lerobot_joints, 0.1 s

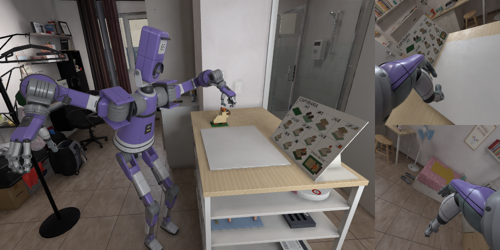R joints 87 143 -52 120 -88 68 -132, 209 -572 266, 0 0 -100, 54 -84 1, 96, tips 15 -12 123, 21 106 124, 4 106 125, -13 107 122. L joints 116 100 -71 125 88 -71 22, 400 382 195, 0 0 -100, -100 8 0, 13, tips 17 -27 106, 17 -67 108, 6 -43 74, -10 -40 66. Torso joints 433. Base. Camera 894 -683 553, -57 73 -38, 80 60 -6
{"right_j1.pos": 87.3, "right_j2.pos": 142.5, "right_j3.pos": -52.0, "right_j4.pos": 120.4, "right_j5.pos": -87.8, "right_j6.pos": 68.1, "right_j7.pos": -132.0, "right_grip.pos": 100, "right_thumb_x.pos": 15.0, "right_thumb_y.pos": -12.1, "right_thumb_z.pos": 123.1, "right_index_x.pos": 21.1, "right_index_y.pos": 105.7, "right_index_z.pos": 124.2, "right_middle_x.pos": 4.0, "right_middle_y.pos": 106.3, "right_middle_z.pos": 125.3, "right_ring_x.pos": -12.5, "right_ring_y.pos": 106.7, "right_ring_z.pos": 121.6, "left_j1.pos": 116.3, "left_j2.pos": 99.7, "left_j3.pos": -71.2, "left_j4.pos": 124.9, "left_j5.pos": 87.6, "left_j6.pos": -71.4, "left_j7.pos": 22.3, "left_grip.pos": 13, "left_thumb_x.pos": 17.0, "left_thumb_y.pos": -27.2, "left_thumb_z.pos": 106.4, "left_index_x.pos": 17.2, "left_index_y.pos": -66.8, "left_index_z.pos": 108.3, "left_middle_x.pos": 6.2, "left_middle_y.pos": -43.3, "left_middle_z.pos": 74.2, "left_ring_x.pos": -10.1, "left_ring_y.pos": -39.9, "left_ring_z.pos": 66.2, "t1.pos": 432.8, "forward.pos": 0.0, "left.pos": 0.0, "turn_left.pos": 0.0}

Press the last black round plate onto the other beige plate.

{"done": true}
